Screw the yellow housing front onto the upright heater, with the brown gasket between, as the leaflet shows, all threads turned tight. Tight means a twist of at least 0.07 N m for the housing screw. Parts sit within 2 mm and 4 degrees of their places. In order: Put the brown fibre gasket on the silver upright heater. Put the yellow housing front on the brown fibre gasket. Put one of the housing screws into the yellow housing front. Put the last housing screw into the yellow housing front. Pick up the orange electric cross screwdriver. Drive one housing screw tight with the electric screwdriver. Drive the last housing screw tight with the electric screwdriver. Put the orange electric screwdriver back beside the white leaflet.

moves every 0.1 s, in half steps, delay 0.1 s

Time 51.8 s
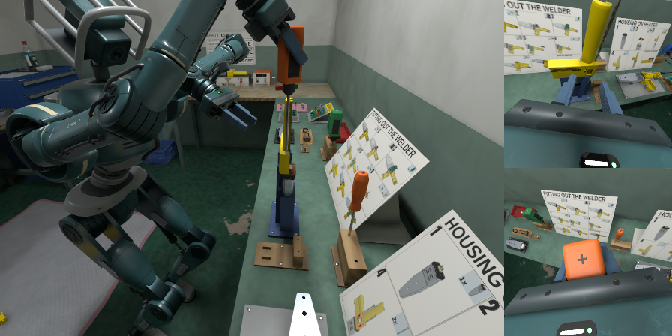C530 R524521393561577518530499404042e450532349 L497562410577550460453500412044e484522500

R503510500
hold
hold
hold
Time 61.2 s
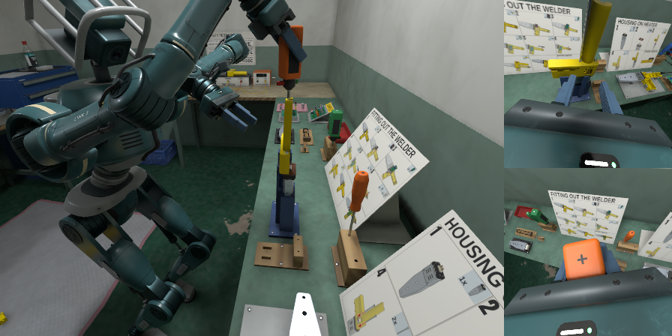C530 R526521405561577518530498405042e452530357 L497562410577550460453500412044e484522500

hold
hold
hold
hold
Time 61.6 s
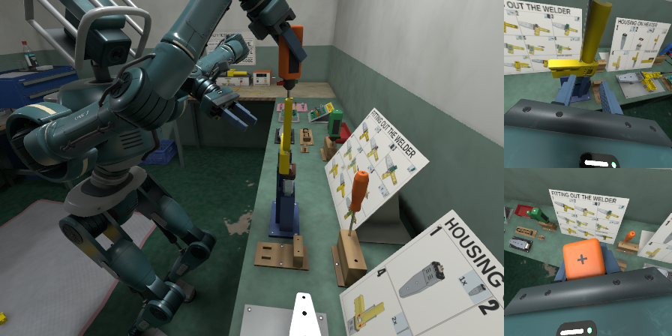C530 R526521405561577519531498405042e452530358 L497562410577550460453500412044e484522500

hold
hold
hold
hold
hold
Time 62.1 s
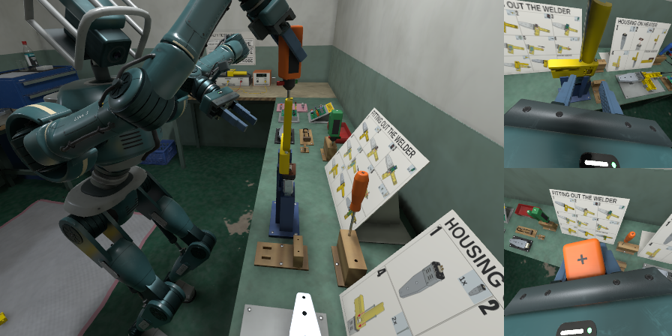C530 R526521405561577519532498405042e452530357 L497562410577550460453500412044e484522500

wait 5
R504508499501498502500
R503502500501492502500
R503496500501492502500
R501490502498494501500
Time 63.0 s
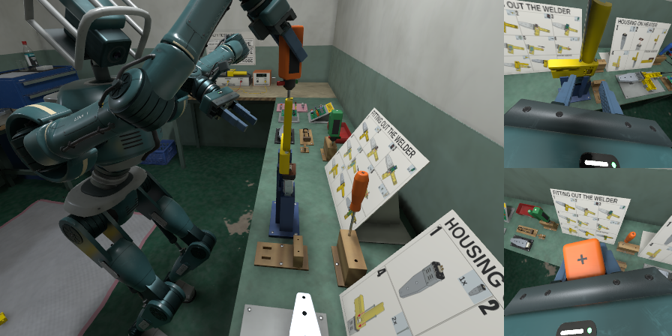C530 R526521405560577521534499406042e452530357 L497562410577550460453500412044e484522500

R498482501
R496476501
R484474503502504499500
R471474504503508500500
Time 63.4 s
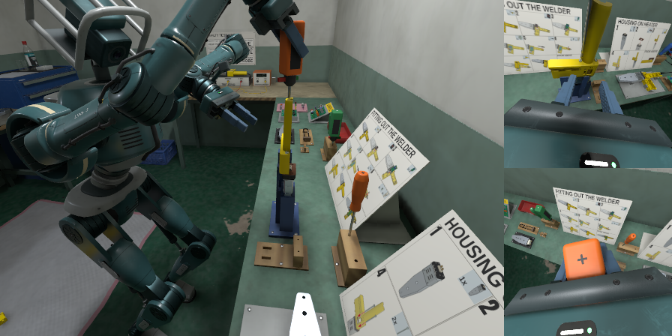C530 R526518405559578522536498407042e451527359 L497562410577550460453500412044e484522500

R457478484502510499500
R452484457500510500500
R465492427500512500500
R484498408501514502500e477504437
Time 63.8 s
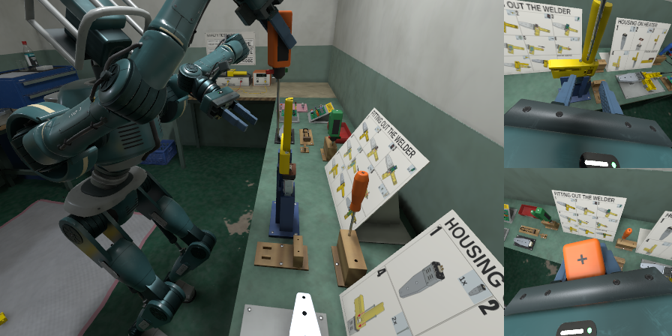C530 R518514402561577518530499405042e449526354 L497562410577550460453500412044e484522500

R503510400500516503500e476506442
R520522401498516501500
R540538412500518500500
R555550426500518500500
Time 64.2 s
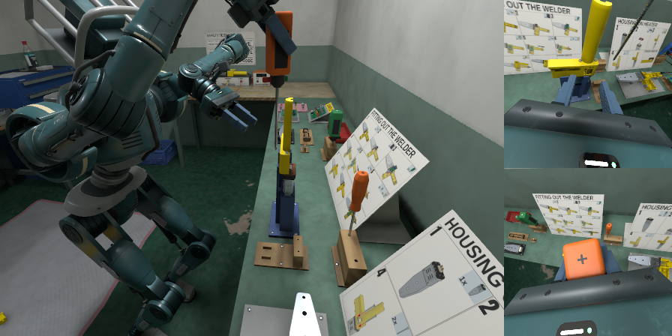C530 R518516382562578512519499402042e445528342 L497562410577550460453500412044e484522500

R565560441499516498500
R569564448499514498500
R569566451499514498500
R570564452500514497500
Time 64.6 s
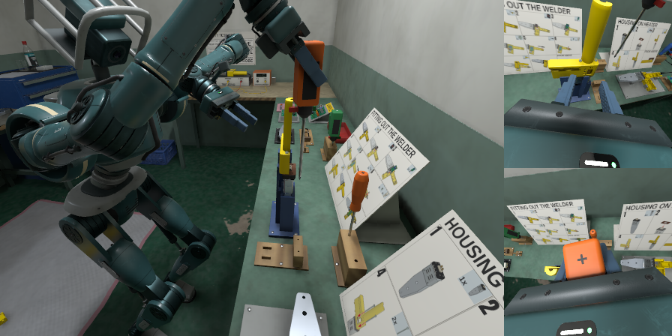C530 R531528368563577504508499400042e446535339 L497562410577550460453500412044e484522500

R570564452500516497500
R570564452500516500500
R568564454500514500500
R567566455499514498500
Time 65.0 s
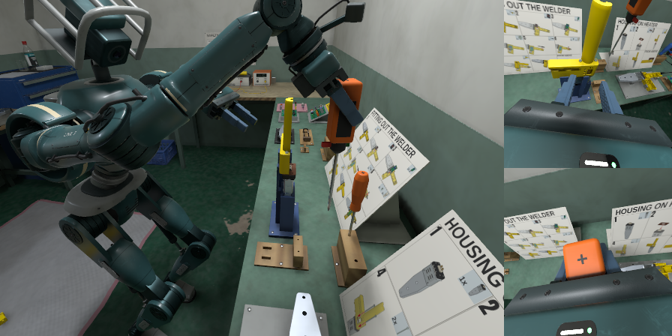C530 R546542357564577497496499400042e450540342 L497562410577550460453500412044e484522500

R561568457499512498500
R552570465499510498500
R533562480499508498500
R513546494
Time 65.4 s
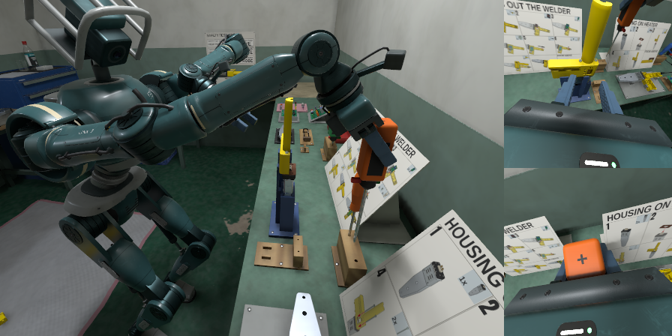C530 R559558348563577491488498401042e454543351 L497562410577550460453500412044e484522500

R501526502
R498516501
R498508501
hold
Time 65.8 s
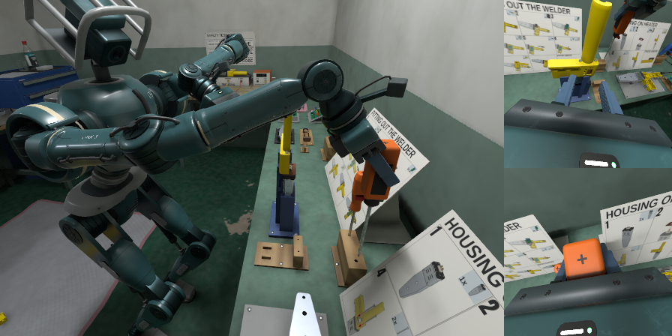C530 R561565347564576489486498401042e455547350 L497562410577550460453500412044e484522500

R498500501
hold
hold
hold
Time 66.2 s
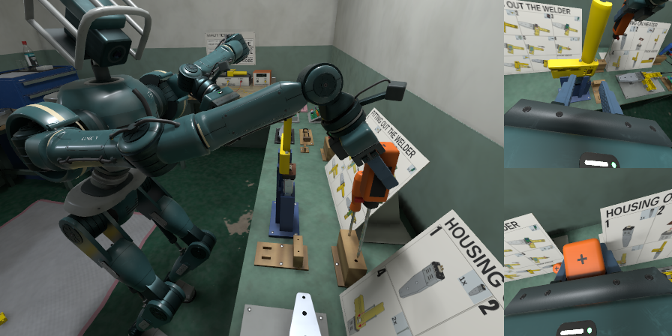C530 R561566347564577489486498401042e455548349 L497562410577550460453500412044e484522500

R501504502501500502500
R503512500503500503500
R502512499
R499510498
R499510498
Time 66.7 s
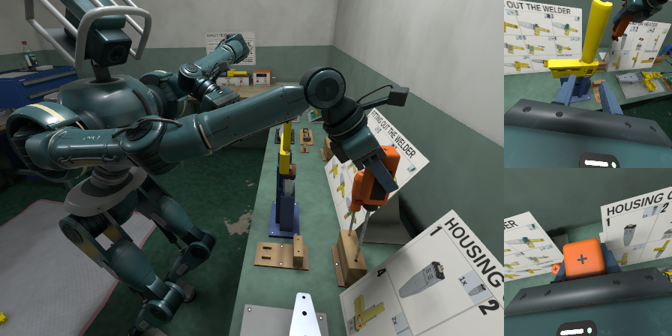C530 R561568347562578490486499401042e455548351 L497562410577550460453500412044e484522500

R500510500
hold
hold
hold
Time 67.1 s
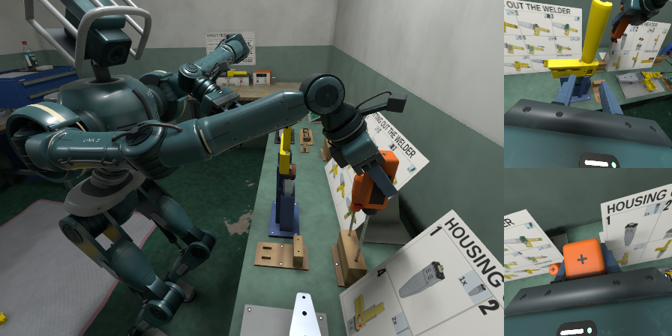C530 R561570347563577490486499401042e455550350 L497562410577550460453500412044e484522500

R498512501
R498528501
R500540500
R500542500
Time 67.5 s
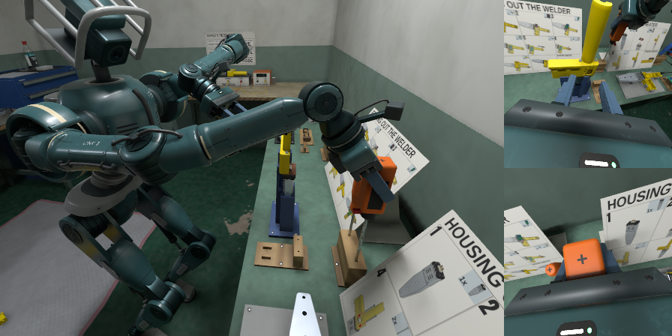C530 R561574347562577490486499401042e455552348 L497562410577550460453500412044e484522500

R500538500
R498532501
R498524501
R500518500
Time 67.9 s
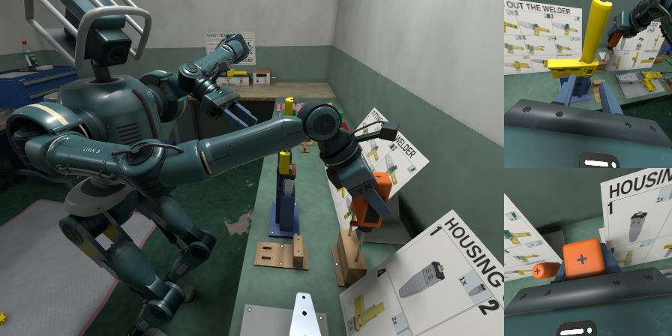C530 R561583347562577490486499401042e454557346 L497562410577550460453500412044e484522500

R500508500
hold
R497498500
hold
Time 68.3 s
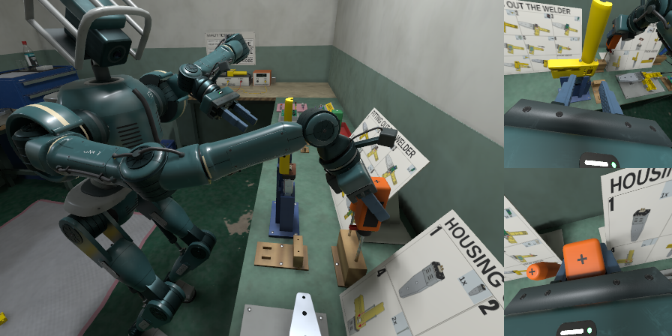C530 R561585347563577490486499401042e454558345 L497562410577550460453500412044e484522500

hold
R500498500500500500520
hold
hold
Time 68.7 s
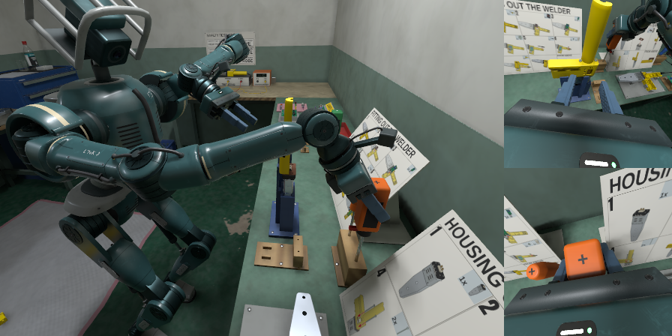C530 R561584347563577490486499401051e454558345 L497562410577550460453500412044e484522500

hold
R498500501
R486484502
R471466504
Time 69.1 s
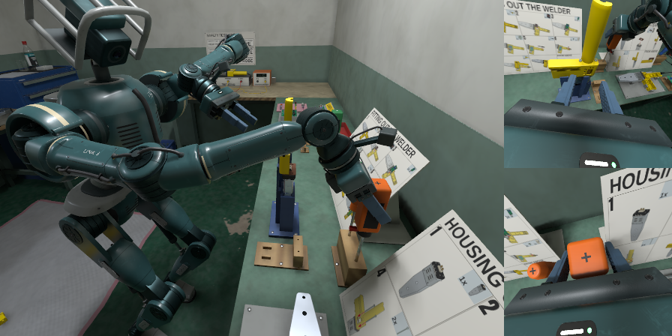C530 R561584347562577490486499401062e454558345 L497562410577550460453500412044e484522500

R456446507
R447434509e473492457
R441428509
R444432509
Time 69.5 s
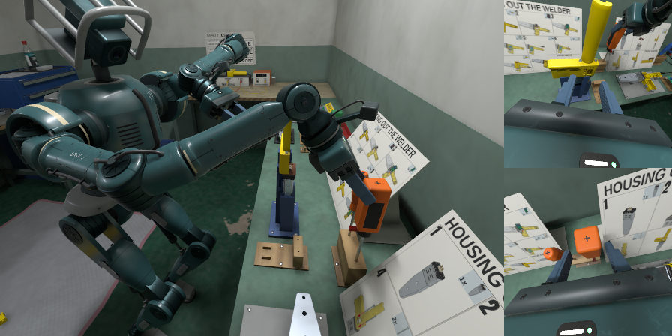C530 R551572348563577490486499401062e449557337 L497562410577550460453500412044e484522500

R451442508
R464454507
R480476504
R494492502
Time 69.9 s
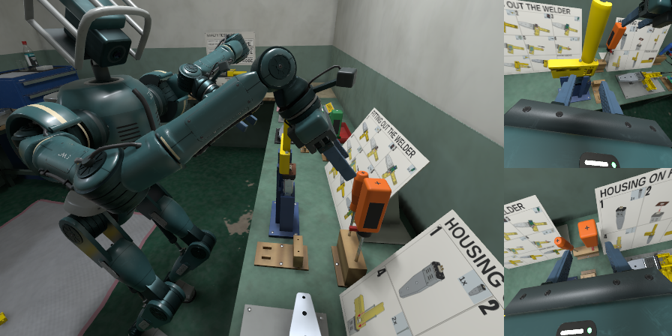C530 R542561350563577490486499401062e445553331 L497562410577550460453500412044e484522500

hold
hold
R500500500
hold
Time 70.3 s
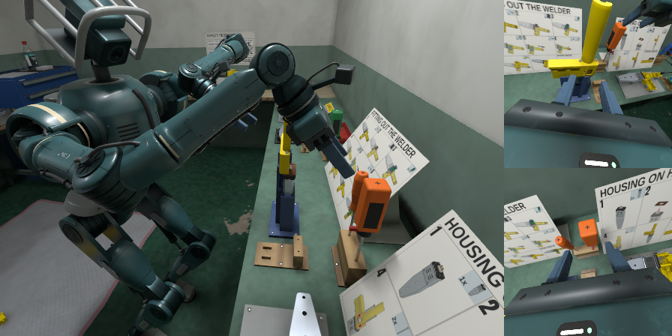C530 R542560350562577490486499401062e445553331 L497562410577550460453500412044e484522500

hold
hold
hold
hold
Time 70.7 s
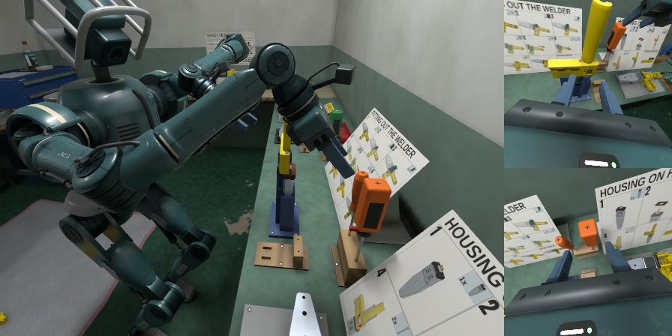C530 R542560350562577490486499401062e445553331 L497562410577550460453500412044e484522500

hold
hold
hold
hold
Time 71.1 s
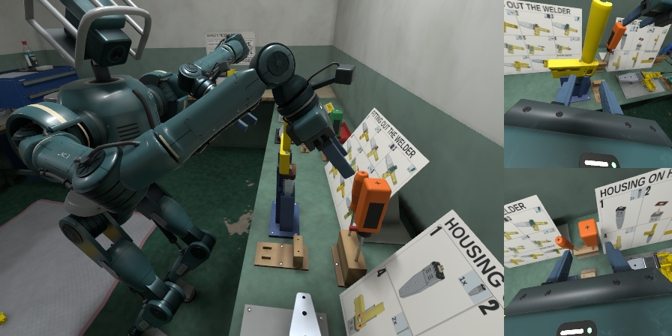C530 R542560350562577490486499401062e445553331 L497562410577550460453500412044e484522500

done
